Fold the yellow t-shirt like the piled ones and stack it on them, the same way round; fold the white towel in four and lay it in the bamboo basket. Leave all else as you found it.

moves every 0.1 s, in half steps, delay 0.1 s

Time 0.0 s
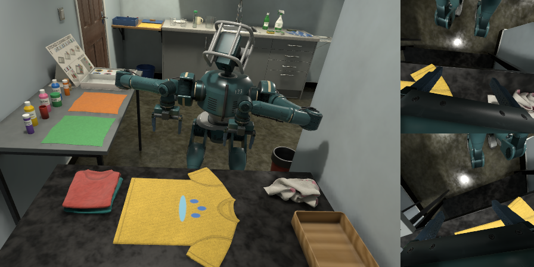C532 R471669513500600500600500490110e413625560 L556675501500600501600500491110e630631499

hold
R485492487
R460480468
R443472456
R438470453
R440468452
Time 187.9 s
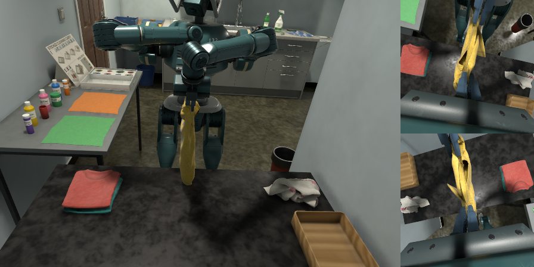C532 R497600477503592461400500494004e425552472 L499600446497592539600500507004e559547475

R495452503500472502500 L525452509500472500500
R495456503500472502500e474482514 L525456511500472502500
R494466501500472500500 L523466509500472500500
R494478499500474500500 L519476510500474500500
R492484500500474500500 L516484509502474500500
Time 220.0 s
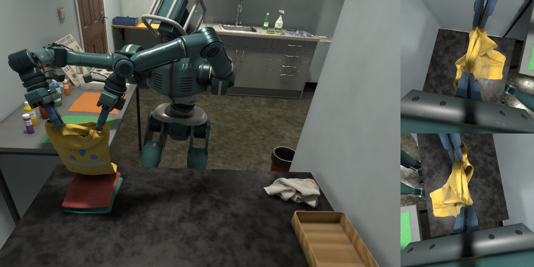C532 R392622429541589480508475404004e358588512 L424623431463589473493526596004e510556479

R504530462489500498500 L504530462492500500500e499528480
R502534463490502500500 L503534460490500500500e499532478
R503540458492502500500 L503540458490500500500e499538476
R505544458491500498500 L503544458490500500500e499538476
R505544458489500498500 L503544458489500498500e499542476
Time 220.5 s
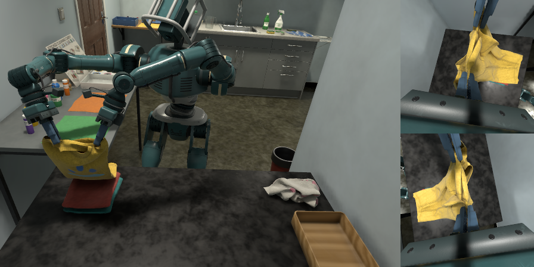C532 R393632418541587473507467406004e360592507 L424633421463587466493533594004e510565473

R504540462490500500500 L504540462491500498500
R503538469 L503538469494500499500
R502538471496500499500 L502538471494500499500e497536486
R502536473494500499500 L502538473e498540484
R501534475 L502536475496500501500
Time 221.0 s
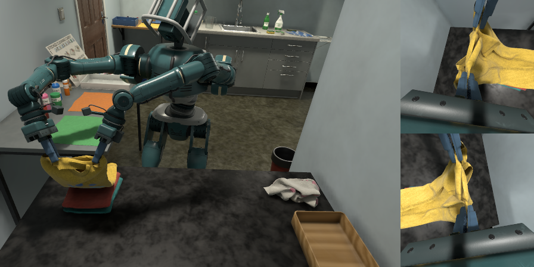C532 R394643410542585468507462408004e364597502 L425643412464585462493539592004e509576468

R501532479496500501500 L503532479496500501500
R501532479 L502532481
R502530481498500498500 L500530482498500498500
R502520489 L501520487e497522495
R501508496498500500500 L501506496498500500500e503510495
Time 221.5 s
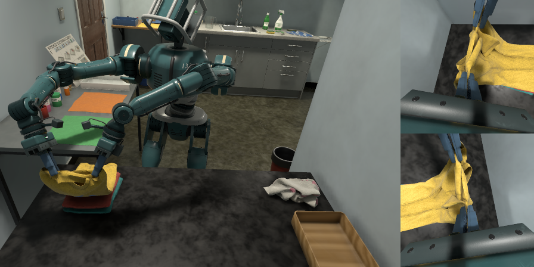C532 R394650405542584466507460409004e366600499 L425651408464584460493540591004e508581466

R500498500
hold
hold
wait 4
R500498498
R503490493496500499500 L503492493498500498500
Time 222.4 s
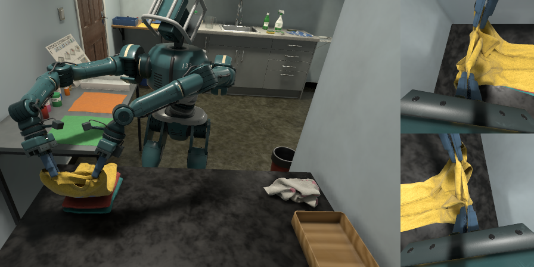C532 R394650405542584466507459409004e367601499 L426651408464584460493541591004e508582466

R505482487494500499500 L505482485494500499500
R504478483494500499500 L504478483492500500500
R506480480492500500500 L506478480492500500500
R504484481492500500500 L506482480492500500500
R506486482492500500500 L506484480492500500500
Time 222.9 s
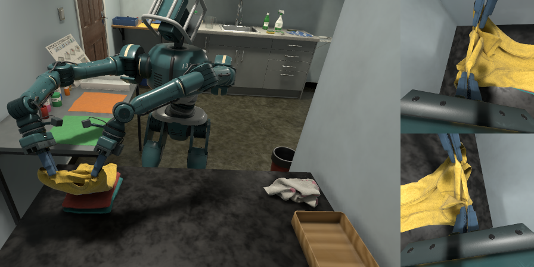C532 R395646401542582461507455411004e368600498 L427647404464582455494546589004e508581466

R506486482492500500500 L504488483494500499500
R504488483494500499500 L505488485494500499500
R502494489496500499500 L502494491
hold
R500500500
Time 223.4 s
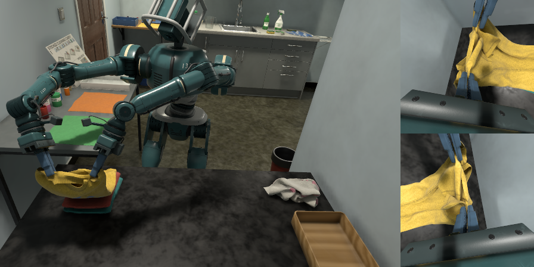C532 R397643398542580457507450414004e369600496 L428644400464580451494550586004e509580466

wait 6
R498500502 L500500502
R497506515 L499506513
R496510526 L496510526e508496498
R495512532 L493512532e508494500
R495512534 L495510534e505488503
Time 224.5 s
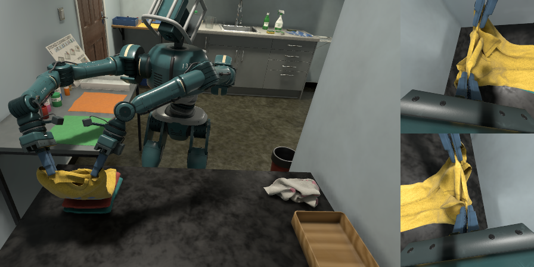C532 R396644400542580457507450414004e367600499 L427645403464580451494550586004e509580466

R494510538e471496533 L496508536e501482506
R493506541 L496506538e505486503
R495502542 L495506540e506490501
R495506542 L495504540e504490501
R495508540 L495506540e499484506
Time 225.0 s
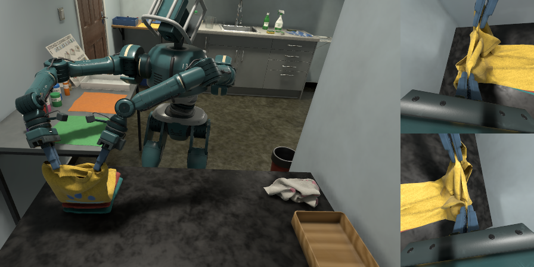C532 R395646410542580457507450414004e359600508 L426647412464580451494550586004e511576467

R495508540500500498500 L495508540e496482509
R497508540 L495510540498500498500e494486508
R497510540 L497512540e498496502
R496510538498500500500 L497512540e502504498
R496512538 L496510538498500500500
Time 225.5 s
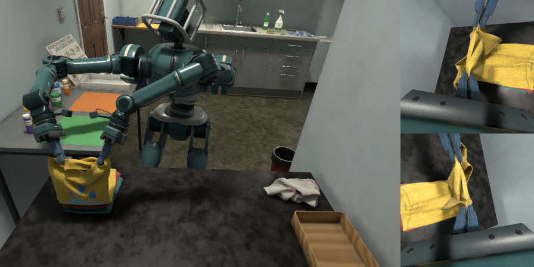C532 R394648421543579457507449414004e353600518 L425649423465579450494551586004e510573468

R496514538 L496512536
R496518538498500498500 L496518536
R496520536 L496520536498500498500
R495520534 L496520536e493512497
R496518536498498500500 L496520536e500520492
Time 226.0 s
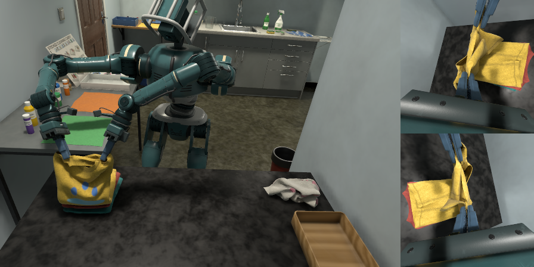C532 R393653432543578455506448415004e349602529 L424654434465579449494552585004e508573469

R497520533 L497522533498500500500e497518495
R497522531498500500500 L497522531e489514498
R496524528498500498500 L496524528496500501500e493520495
R498526525496500499500 L498526525e496530491
R498526525 L498526525496500499500e492528494
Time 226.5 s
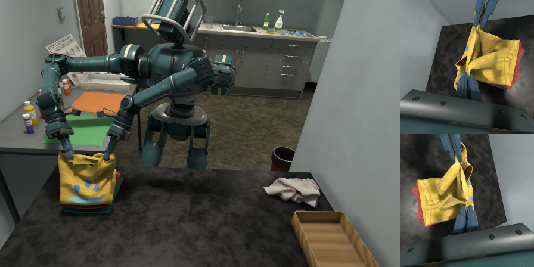C532 R392659440543577454507446416004e346604537 L423659442465577447494554584004e507579467

R496526526496500501500 L498526525
R496526526 L496526526496500499500e491528496
R498532527496500499500 L498532525e490538494
R499536525496500499500 L498538525496500499500e489538496
R498540525496500499500 L498542525494500499500e489544496
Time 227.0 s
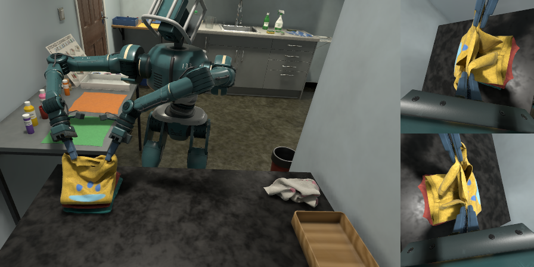C532 R391666447543576451507443418004e345605543 L422667449465576445494556582004e504587466

R497540523496500499500 L498542525e489550496
R499540521496500499500 L499540521496500501500e489546498
R500540516494500499500 L499538515494500499500e490540500
R499538513 L499538513494500499500e490540502
R498536511496502501500e500508502 L498536511e496546499
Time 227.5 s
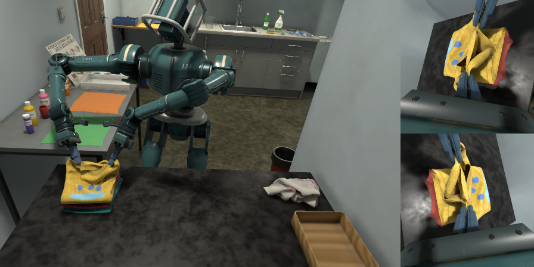C532 R391677452544573448506440421004e345607546 L422677454465573442494560579004e502599466

R500522508 L500524508498500500500e502534498
R498504502498500500500e501502504 L500506502498500500500e502512500
Re500500500
hold
hold
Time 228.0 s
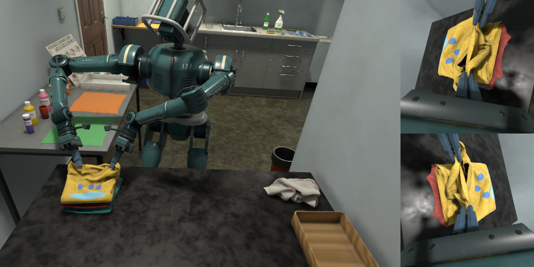C532 R390681453543573447506439421004e345608547 L422681456465573441494562579004e502603466

hold
hold
R501510504498500498500 L500508502498500500500
R499518506496500499500 L499516506496500499500
R499522506494500499500 L500522508494500499500
R499520506 L499522506
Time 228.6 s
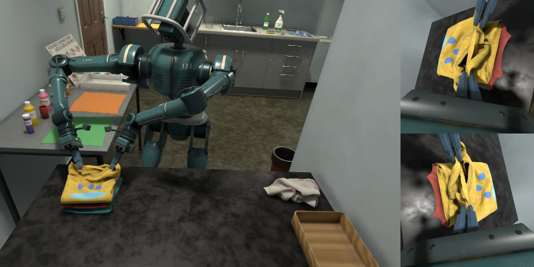C532 R390683454543572446506438422004e345608547 L422683456465572440494562578004e501604466

R499520506 L501520504
R499516504498500500500 L499516504e498524502
R500516502 L499516504e502532502
R500514502500500500514 L500514502498500498514e506530501
R500510502 L500508500
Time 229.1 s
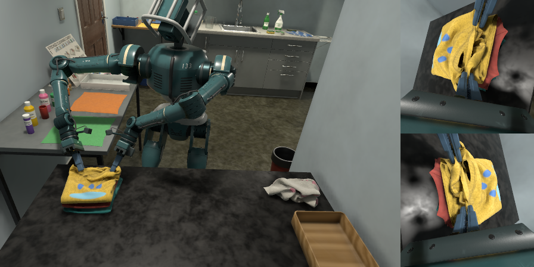C532 R390688455543571444507436424007e345610546 L421688458466571438494564577005e501611467

L500504500500500500500
hold
hold
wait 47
R496492509502500500500 L502494510502500500500
R494484518504500499500 L502484518504500501500
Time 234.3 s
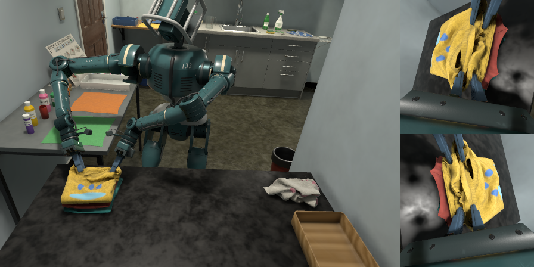C532 R390688456544571444506436423018e345610546 L422689458466570438494564576017e501612467

R492478520504500501500 L503478522504500501500
R494478520506500501506 L505478521506500501506
R495476515510500500500 L502476518511500502500
R497472515515500501508 L499472513516500500507
R499470513519500502500 L498470511519500502500
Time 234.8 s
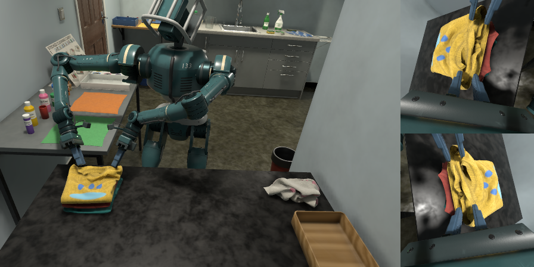C532 R389682461543574449506441419028e345607552 L422683463465574443494559581028e503609466

R500470510521500503506 L498470511519500502505
R502472502523498503500 L499472504523500501500
R503474495525498502506 L499472494527500502506
R502472491527500502500 L498472490529500502500
R504474491527500502500 L498472490527500502500
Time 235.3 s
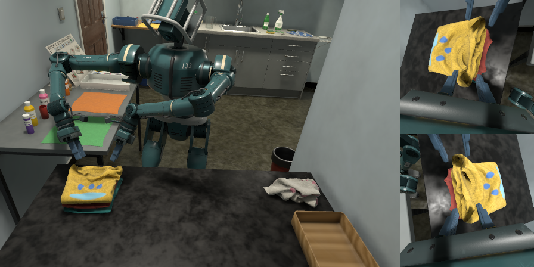C532 R389675462542584466508459409042e345605550 L422676464464584460493540591041e509605463

R503482495517500502500 L499482494517500502500
R500494498506500501500
hold
hold
R503508493508500498496 L497508495507500503497
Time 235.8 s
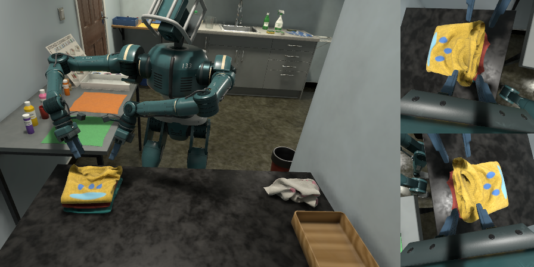C532 R389672461541588475507469405042e345605544 L422672463463588469493531595041e512604462

R506516488518498496492 L493514487516502507495
R507518486521498495500e509502449 L492518483520502508500
R507518486522498497496e511496448 L492518483520502508500
R505516487520500498500e513504450 L491516486521500510500
R505518487519500496500e514510454 L493516485518500508496
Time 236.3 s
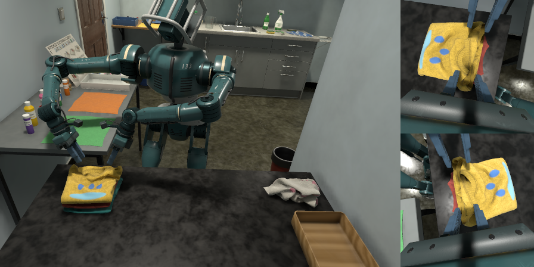C532 R391676457545589491508486401030e348606532 L420677459457589484492514599036e516610461

R504520489516500496500e512510464 L495518489515500505500
R504518491510498500500e510508473 L496518493511500504500
R503518495508498500500e509508477 L497520495507500505500
R503518495508500498496e508506480 L499520494507500503500
R503520495508502498500 L499518494509500502500
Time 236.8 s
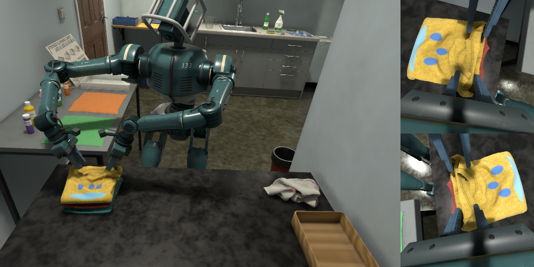C532 R392680455546589500508496400030e350608525 L419681457454589492492505600032e517614461

R503518493508500500500 L499518494507500503497
R501516496 L499514496504500501500
R500514498 L500514500
R498512500 L498512500
R500510500 L500512500
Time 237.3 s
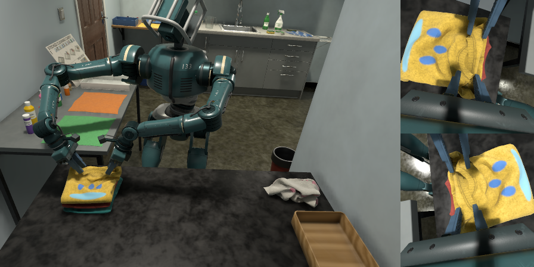C532 R392685454547588504508500400026e352610521 L419685456453588496492500600029e517618462

R500508500
L500502500
hold
hold
R500504500 L500504500
R500508500 L500510500
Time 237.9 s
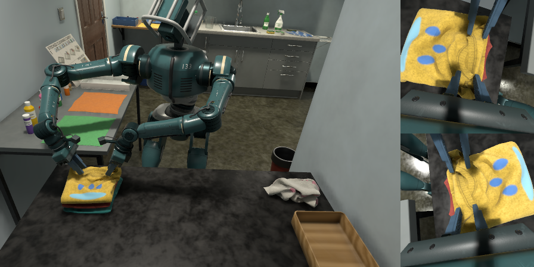C532 R392686454547588504508500400026e352610521 L418686456453588496492500600029e517619462

R500512500 L500514500
R500512500 L500512500e494498501
hold
L500502498
hold
